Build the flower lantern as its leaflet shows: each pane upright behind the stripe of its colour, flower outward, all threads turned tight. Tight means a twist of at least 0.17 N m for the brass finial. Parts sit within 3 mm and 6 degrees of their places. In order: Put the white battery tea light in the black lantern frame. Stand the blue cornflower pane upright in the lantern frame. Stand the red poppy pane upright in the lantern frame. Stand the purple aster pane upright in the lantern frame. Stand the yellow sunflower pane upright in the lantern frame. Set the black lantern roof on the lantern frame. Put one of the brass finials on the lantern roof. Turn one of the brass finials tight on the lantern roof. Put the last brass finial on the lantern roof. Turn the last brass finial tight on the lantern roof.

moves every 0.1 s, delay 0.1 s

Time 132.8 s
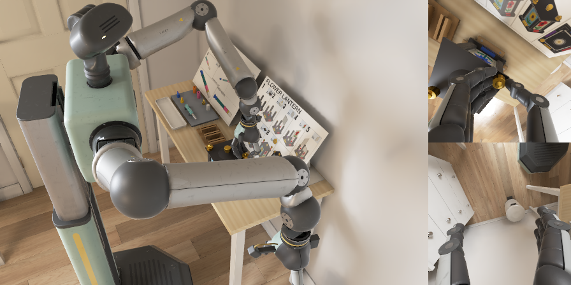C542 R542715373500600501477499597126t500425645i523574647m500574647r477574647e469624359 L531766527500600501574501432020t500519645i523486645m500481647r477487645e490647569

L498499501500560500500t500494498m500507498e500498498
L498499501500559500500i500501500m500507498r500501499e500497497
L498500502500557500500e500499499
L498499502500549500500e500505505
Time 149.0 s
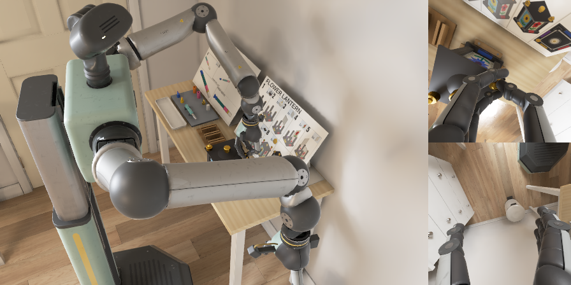C542 R542714373500600501477499597126t500425645i523574647m500574647r477574647e469624359 L533765527500600501572501430010t500503640i523506641m500476648r477501643e490651572

L497502503501538501500e502502497
L497502504501533501500e501506502
L497502505501520501500e501507503
L497502506501510501500
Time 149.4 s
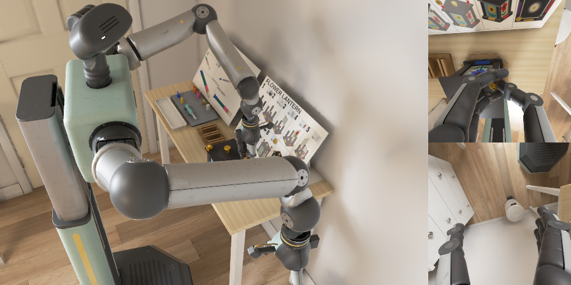C542 R542715373500600501477499597126t500425645i523574647m500574647r477574647e469624359 L533765526501600501527501404010t500503640i523506641m500476648r477501643e490652572

L497502506
L497502506501501501500
hold
hold
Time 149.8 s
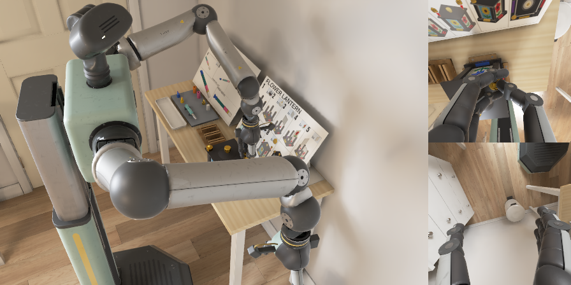C542 R542715373500600501477499597126t500425645i523574647m500574647r477574647e469624359 L533765526501600501522501402010t500503640i523506641m500476648r477501643e491652572

hold
L497502506501508501500
L496502505501515500500
L497502505502514500500
L497502506502511501500
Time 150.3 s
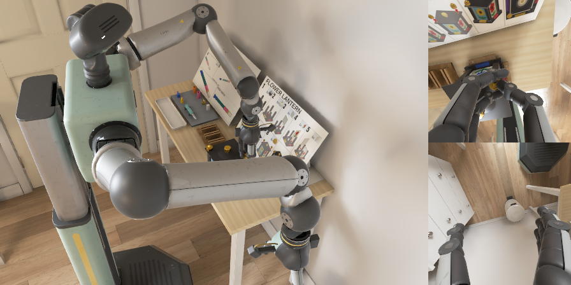C542 R542715373500600501477499597126t500425645i523574647m500574647r477574647e469624359 L533765526501600500514500401010t500503640i523506641m500476648r477501643e490651572

L497502506501506501500
L498502506501503501500
hold
hold
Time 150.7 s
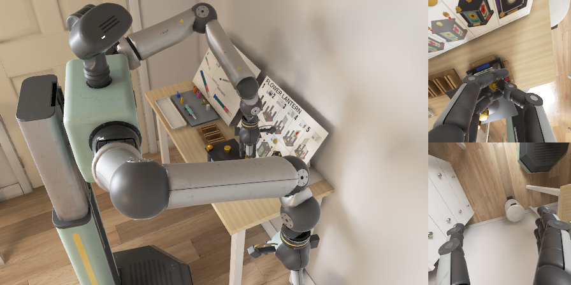C542 R542715373500600501477499597126t500425645i523574647m500574647r477574647e469624359 L533765525501600501499501400009t500503640i523506641m500476648r477501643e490651571

hold
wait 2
L497502506501508500500
L497502506501515500500e501502499
L497502506502514501500e502507500
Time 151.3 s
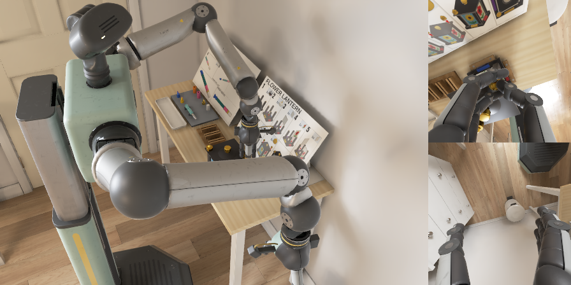C542 R542715373500600501477499597126t500425645i523574647m500574647r477574647e469624359 L533765525502600500491500400009t500503640i523506641m500476648r477502642e490650571

L498502506502510501500e502507500
L498502506501507501500
hold
hold
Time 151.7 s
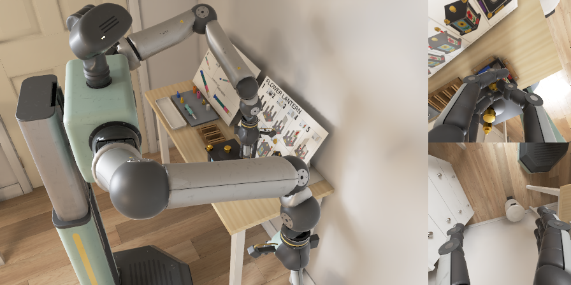C542 R542715373500600501477499597126t500425645i523574647m500574647r477574647e469624359 L533765525501600500477501403009t500503639i523506641m500476648r477502642e490652572

hold
L498501507502500500500
hold
hold
L498500507
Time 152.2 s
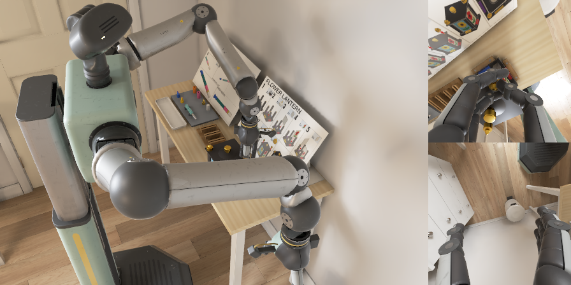C542 R542715373500600501477499597126t500425645i523574647m500574647r477574647e469624359 L532765525502600501477501403009t500503639i523506641m500476648r477502642e490652572

Lt500487493
L498500506t500495497i500493502m500515495r500495500
L498500506t500510503i500480505m500507497r500483503
Lt500521505i500474505m500501498r500476504
Lt500524506i500477504m500501499r500475505
Lt500527507r500472506
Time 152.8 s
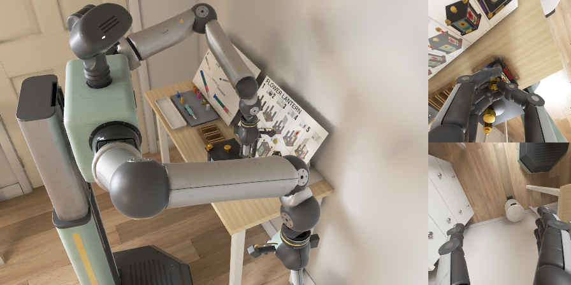C542 R542715373500600501477499597126t500425645i523574647m500574647r477574647e469624359 L532765525502600501477501403012t500505638i523491645m500475647r477501641e490651573

Lt500515504r500468508
Lt500504501m500505499r500467508
Lt500499500m500507499r500462508
Lm500509498r500458507
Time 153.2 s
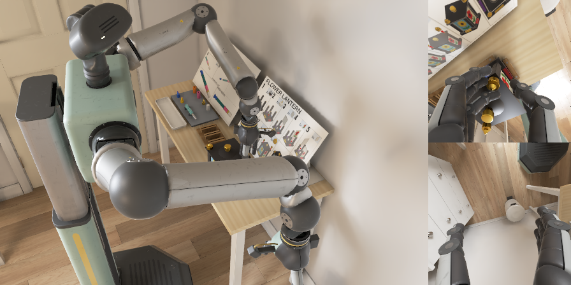C542 R542715373500600501477499597126t500425645i523574647m500574647r477574647e469624359 L532765525501600501477501403040t500528645i523477646m500471648r477496640e490651572

Lt500498500m500511498r500455507
Lm500504499r500488501
Lm500499500r500512499
R498499499 Lr500520499
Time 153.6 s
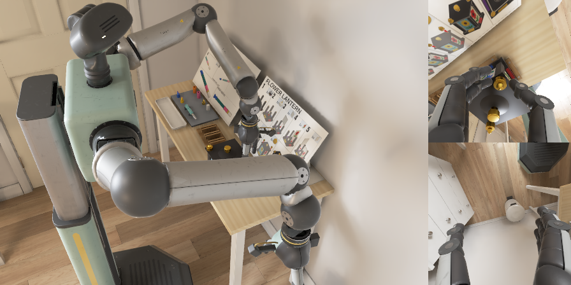C542 R542714373500600501476500597126t500425645i523574647m500574647r477574647e469624359 L532765527501600502477502403029t500526645i523477646m500479646r477456648e490651572

hold
L499499500r500508499
L499499500
hold
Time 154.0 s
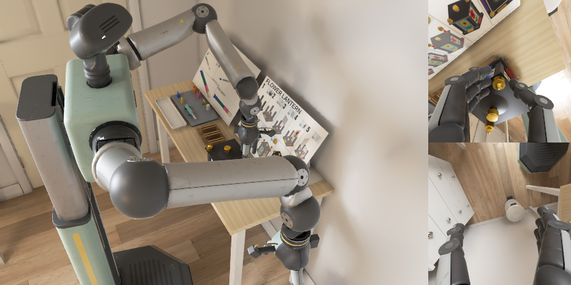C542 R542714373500600501477499597126t500425645i523574647m500574647r477574647e469624359 L532765526501600502477502403030t500525645i523477646m500477646r477475647e490651572

hold
Lm500499500
hold
L499496500
L499489501
L499479501t500503500i500496500m500496500r500497500
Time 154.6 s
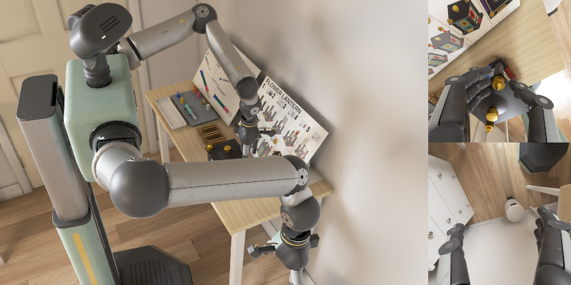C542 R542714373500600501477499597126t500425645i523574647m500574647r477574647e469624359 L532765526501600502477502403031t500525645i523477646m500477646r477476646e490651572

L498469501t500507500i500492500m500493500r500493500
L493461498t500509500i500491500m500491500r500491500
L484456495i500493500
L474460491
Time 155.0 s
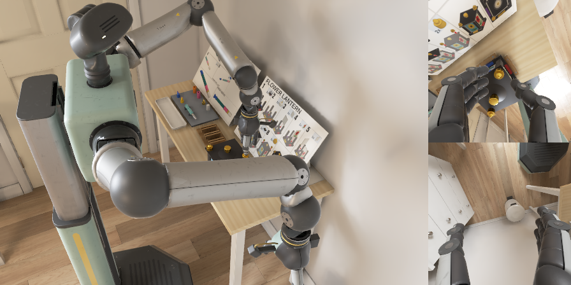C542 R542714373500600501477499597126t500425645i523574647m500574647r477574647e469624359 L532755526501600502477502403039t500529645i523472647m500472646r477472646e487644573

L466469487
L467480488
L477489492
L487494496
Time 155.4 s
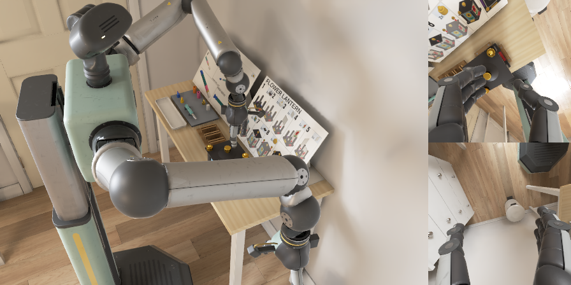C542 R542714373500600501477499597126t500425645i523574647m500574647r477574647e469624359 L519739521502600502477502403050t500534645i523467647m500467646r477467646e481635576

hold
hold
hold
hold
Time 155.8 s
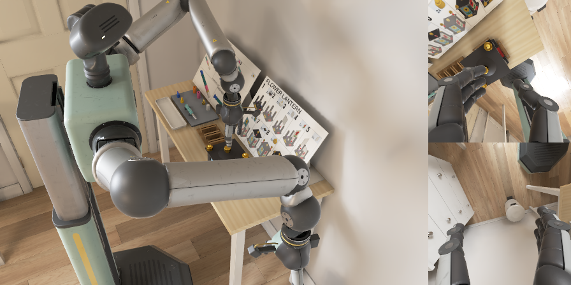C542 R542715373500600501477499597126t500425645i523574647m500574647r477574647e469624359 L516737520501600502477502403050t500534645i523467647m500467646r477467646e480634577

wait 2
L499500501
L499500502
Le500498498
hold
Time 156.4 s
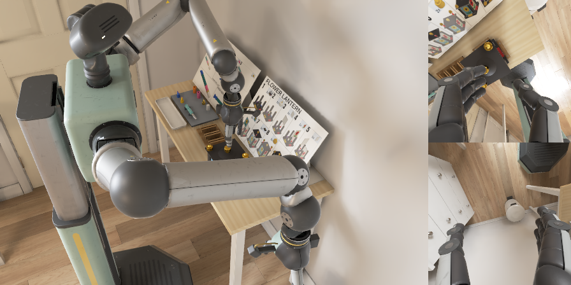C542 R542714373500600501477499597126t500425645i523574647m500574647r477574647e469624359 L516738520501600502477502403050t500534645i523467647m500467646r477467646e480634577

hold
hold
hold
hold
